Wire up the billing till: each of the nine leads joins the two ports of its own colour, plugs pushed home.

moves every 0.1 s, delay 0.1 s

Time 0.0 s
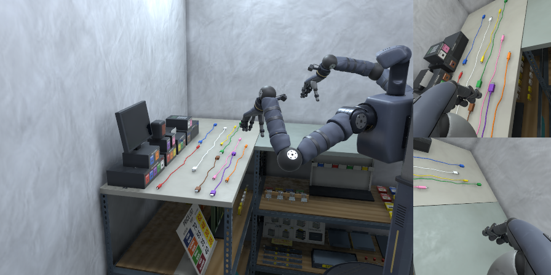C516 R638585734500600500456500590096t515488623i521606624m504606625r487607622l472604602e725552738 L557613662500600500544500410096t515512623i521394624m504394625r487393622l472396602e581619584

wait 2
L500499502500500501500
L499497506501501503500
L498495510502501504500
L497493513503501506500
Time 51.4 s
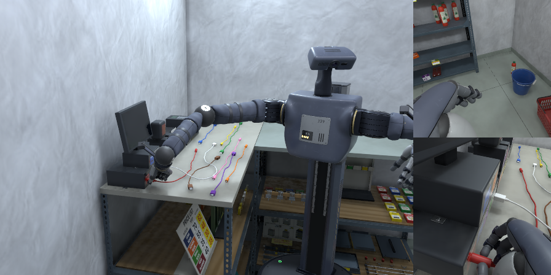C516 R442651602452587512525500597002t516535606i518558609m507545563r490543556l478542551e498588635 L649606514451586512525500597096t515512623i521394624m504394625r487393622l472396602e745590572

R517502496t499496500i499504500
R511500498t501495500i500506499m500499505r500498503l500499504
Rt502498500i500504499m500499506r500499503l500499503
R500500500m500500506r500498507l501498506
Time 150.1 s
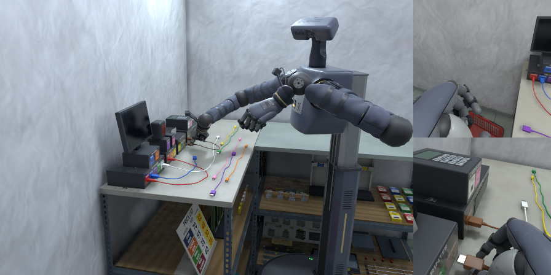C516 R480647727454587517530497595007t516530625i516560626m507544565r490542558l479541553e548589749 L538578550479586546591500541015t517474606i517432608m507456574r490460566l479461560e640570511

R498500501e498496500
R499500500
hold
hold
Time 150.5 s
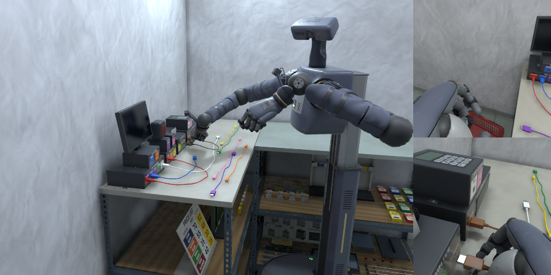C516 R479646727453587517530497595007t516530625i516560626m507544565r490542558l479541553e547587749 L538579550479586546591500541015t517474606i517432608m507456574r490460566l479461560e640570511

hold
R499500500
R498499500e497494499
R497499501e496492499
R496500502e496494498
R495500501e496495498
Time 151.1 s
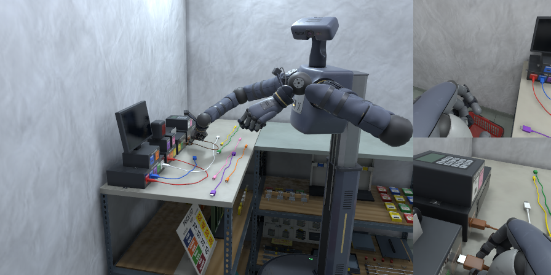C516 R478646727453587517530497595007t516530625i516560626m507544565r490542558l479541553e546585749 L538578550479586546591500541015t517474606i517432608m507456574r490460566l479461560e640570511

R495499501e496494498
Rt501510498
Rt502512497i502488496m500500499l500501499
Rt502513497i502487496m500500498r500501499
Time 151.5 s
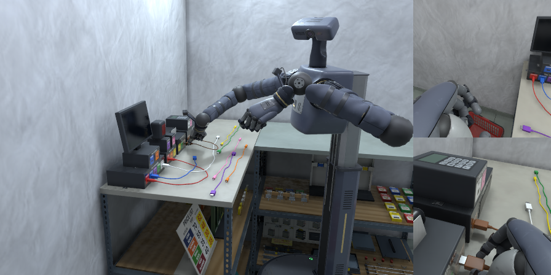C516 R477646728453587517530497595007t514531625i515560626m507544565r490542558l479541553e545583748 L539578550479586546591500541015t517474606i517432608m507456574r490460566l479461560e640570511

Rt503514496i503485495
R497501500t503519494i503481493
R495501500t505529489i506471487
R492501500t506535485i507465482e495496495
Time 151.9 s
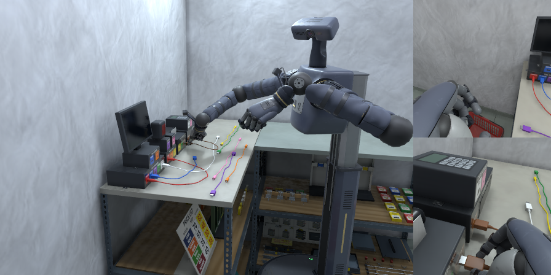C516 R477646728453587517530497595006t514532625i515560626m507544564r490543557l478541552e545584748 L539578550479586546591500541015t517474606i517432608m507456574r490460566l479461560e640570511

R490501500t506535484i507465481r500500499l500500499e494495494
R489502500m500501499e494495494
R488502500t507533485e496498495
R487502500e496498495
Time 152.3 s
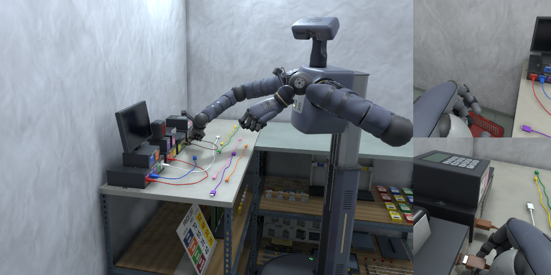C516 R475646728454587518531497595004t513533624i515560626m507545563r490543556l478542551e543582746 L539578550479586546591500541015t517474606i517432608m507456574r490460566l479461560e640570511

R487503500e497500495
R487503499t508532485e497501495
R488502499
R490501499
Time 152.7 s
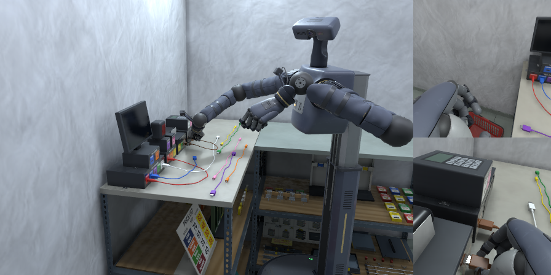C516 R474647728454587518531497595003t509536623i515562627m507545563r490543556l478541551e542582745 L539578550479586546591500541015t517474606i517432608m507456574r490460566l479461560e640570511

R494501499
R497500500
hold
R496500500
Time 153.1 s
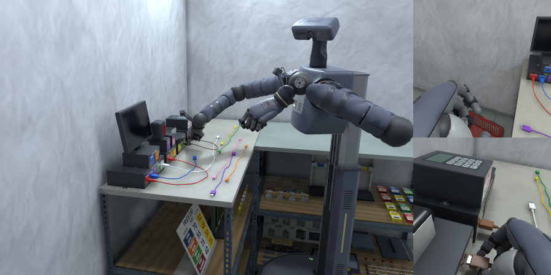C516 R474646728454587518531497595003t509536623i515563627m507545563r490543556l478541551e542581746 L539578550479586546591500541015t517474606i517432608m507456574r490460566l479461560e640570511

hold
hold
R496501499t507523491i505470488
R498501499500500501500t502508498i501489497
R503501498499500501500t500499500i500501500
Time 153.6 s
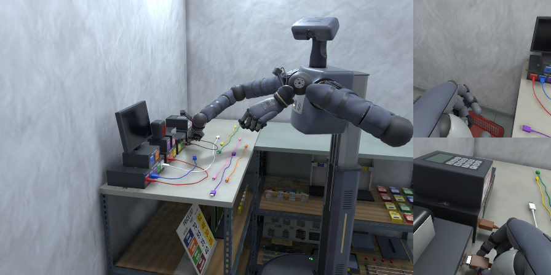C516 R474646728454587518531497595003t509536623i515563627m507545563r490543556l478541551e543581746 L539578550479586546591500541015t517474606i517432608m507456574r490460566l479461560e640570511

R509502497498501501500t500498500i500502500
R516503497498502500500t500497500i500503500e504496507
R519503497t500496499i500503499e502493506
R512501498499501501500t503493501i500504499m500499505r500500503l501498502e501496503
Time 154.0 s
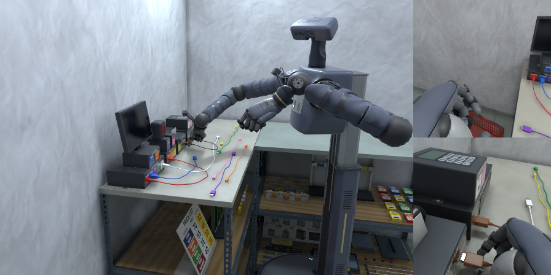C516 R478647727453587517532499595007t509533623i515566627m507545563r490543556l478541551e544581748 L538579550479586546591500541015t517474606i517432608m507456574r490460566l479461560e640570511

Rt504495501i500502499m500499504r500499504l501498505
Rt505497501i500500499m500499508r500498507l500499504
Rt503499501m500498505r500499504l500499503
Rt502504501i500494500m499499507r500499506l501500505
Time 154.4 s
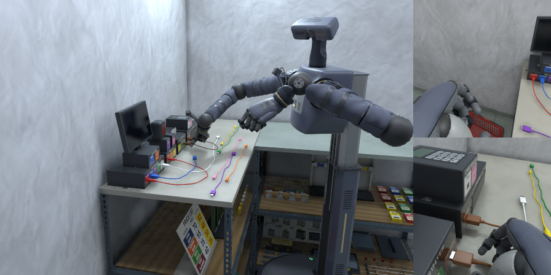C516 R481648726452586516533501594014t513528624i515568626m507544567r490541560l478540555e544580749 L538578550479586546591500541015t517474606i517432608m507456574r490460566l479461560e640570511

Ri500495500
Rt501505500i500495500
Rt500506500i500494500m500501501l500500501
Rt500506500
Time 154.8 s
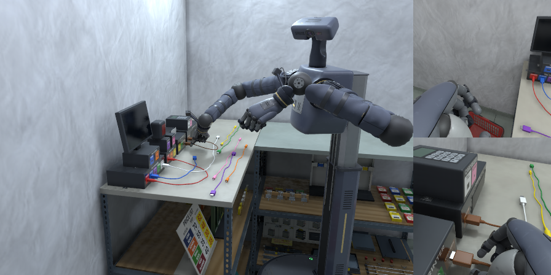C516 R481647726452586516533501594006t515532625i516563626m506543574r490540566l479539560e544580749 L538578550479586546591500541015t517474606i517432608m507456574r490460566l479461560e640570511

Rt500505500i500494500
Rt501506500i501494500
Rt500506500i501494500
Rt500506500i501495500
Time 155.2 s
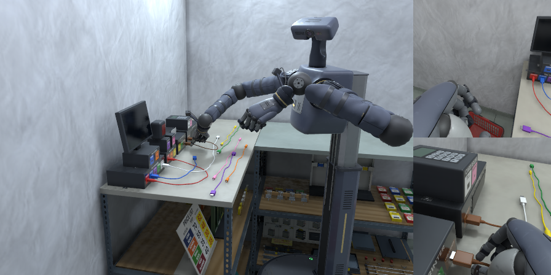C516 R481648726452586516533500594000t515538625i516557626m506544574r490540566l479539560e544580749 L538578550479586546591500541015t517474606i517432608m507456574r490460566l479461560e640570511

R497499501t501511496i502488496m500500499r500500499l500500499
R493499501t502521492i504478492m500500497r500500497l500500497
R491499501t504528487i505471486l501500497
R489498502t505527488i506471487m500500497r500500497
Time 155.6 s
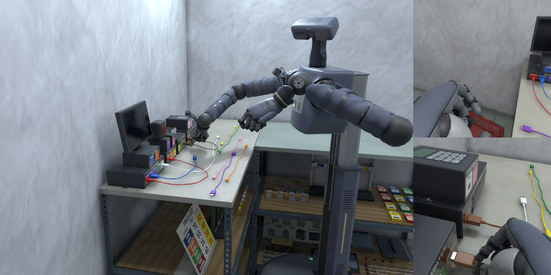C516 R480647726453587516533500594000t513540625i516556627m506544573r490540565l478539559e544580749 L539578550479586546591500541015t517474606i517432608m507456574r490460566l479461560e640570511

R487498502m500500497r500500497l501501497
R485499501m500500497
R483499501500499501500m500500497r500500497
R481499502m500500497r500500497l500500498
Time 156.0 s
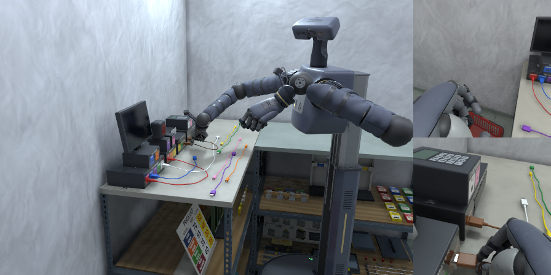C516 R479647727454587517534500594000t509543624i516557627m506544569r490540562l479540555e543579748 L539578550479586546591500541015t517474606i517432608m507456574r490460566l479461560e640570511

R481499501
Rm500500497r500501497l500500498
R485500501
R490500500m500500497l500501498
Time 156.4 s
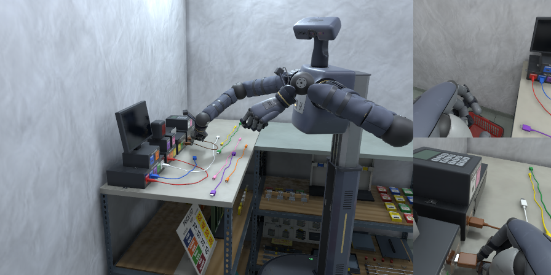C516 R479647727455588517534499594000t509544623i515558627m506544566r490540559l479540553e543579747 L540578550479586546591500541015t517474606i517432608m507456574r490460566l479461560e640570511

R493501499
R496501498t508523490m500501498r499501499
hold
R495500498
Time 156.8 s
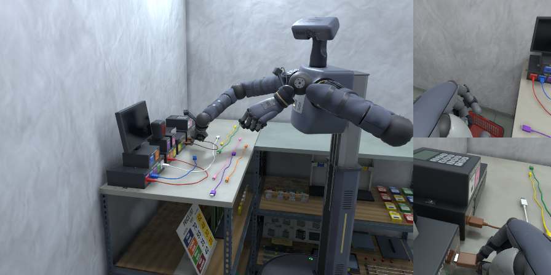C516 R479647727454587517534500594000t510543624i516557627m506544563r490542557l478541551e543579748 L539578550479586546591500541015t517474606i517432608m507456574r490460566l479461560e640570511

Rr500502499l500501500
hold
R494500499
R491500499
R488500499
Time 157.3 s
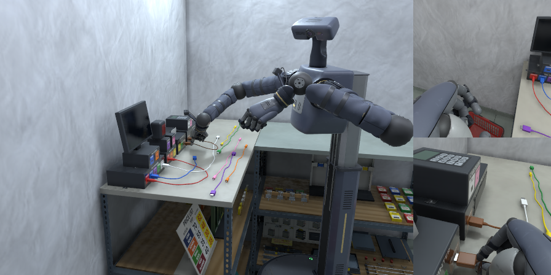C516 R479647727453587517534500594000t510543624i516557627m506545563r490543556l478542551e543579748 L539578550479586546591500541015t517474606i517432608m507456574r490460566l479461560e640570511

R485500499
R483500499
R480500500
R477500501
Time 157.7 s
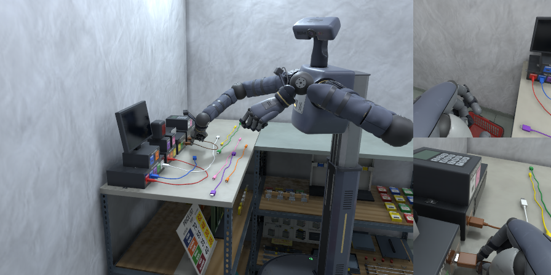C516 R479647727455587517534499594000t509544623i515558627m506545563r490543556l478542551e543579747 L540578550479586546591500541015t517474606i517432608m507456574r490460566l479461560e640570511

R475500502
R472500502
R472502501
R472503501
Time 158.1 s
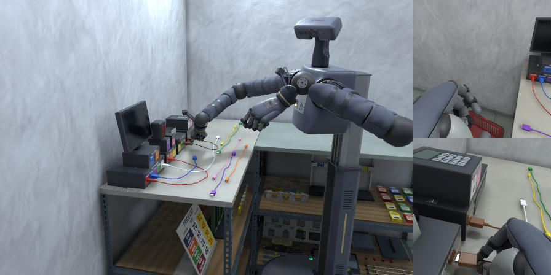C516 R478646727456588518535499594000t509545623i515559627m506545563r490543556l478542551e542580745 L541578550479586546591501541015t517474606i517432608m507456574r490460566l479461560e640570511

R472503503
R473502505 L490503501
R473500505
R473499504
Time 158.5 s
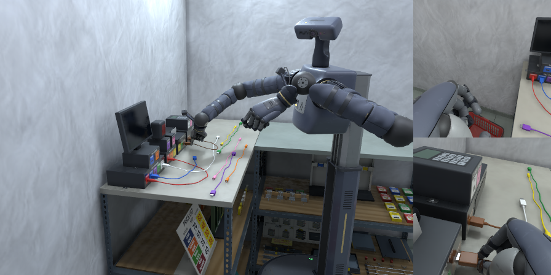C516 R478647727456588518535499594000t509546623i515560628m506545563r490543556l478542551e542580745 L541578549478586546591501541015t517474606i517432608m507456574r490460566l479461560e640570511

L490502503
R473501503
R478501502
R483501501
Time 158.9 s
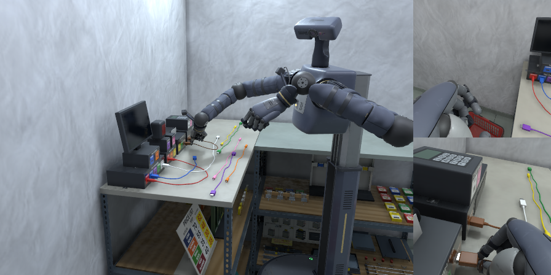C516 R478646727456588518535499593000t509547622i515561628m506545563r490543556l478542551e542580745 L541578550478586546591501541015t517474606i517432608m507456574r490460566l479461560e640570511

R487502500
R490501499
R490501499
R490501499
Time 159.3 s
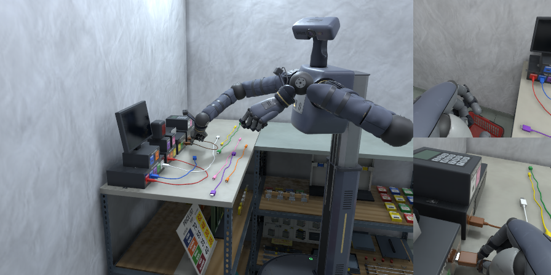C516 R479646726454587517535499594000t510547623i515560628m506545563r490543556l478542551e542579747 L539578550479586546591500541015t517474606i517432608m507456574r490460566l479461560e640570511

hold
hold
R486501499
R483500499
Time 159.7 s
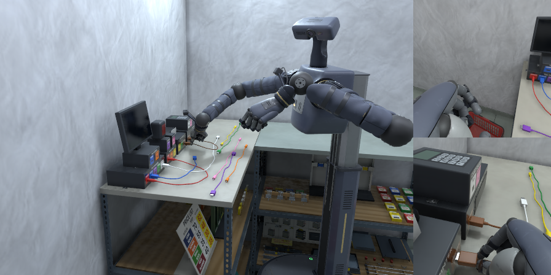C516 R479647726454587517534499594000t510546623i515560628m506545563r490543556l478542551e542580747 L539578550479586546591500541015t517474606i517432608m507456574r490460566l479461560e640570511

R481500499
R479501501
R476501502
R474502504
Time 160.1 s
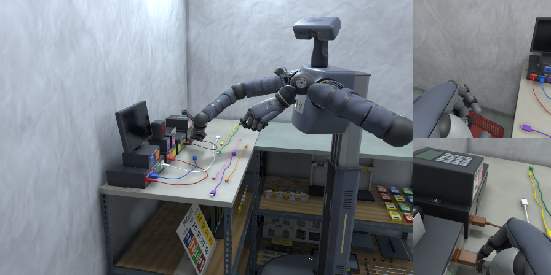C516 R477646726455588517535499594000t511546623i515560628m506545563r490543556l478542551e542580745 L540578550479586546591500541015t517474606i517432608m507456574r490460566l479461560e640570511

R471502505
R468502505
R467503505
R492507502500500499500
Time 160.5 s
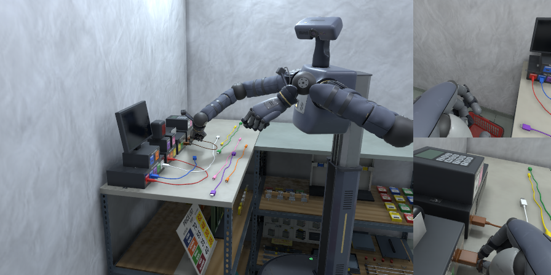C516 R477646726457588518536499593000t511547623i515561628m506545563r490543556l478542551e541580744 L541578549478586546591501541015t517474606i517432608m507456574r490460566l479461560e640570511

R491507503
R489508501t505517493i506469488
R490505502t506516493i506469488m500500501 L497501501
hold
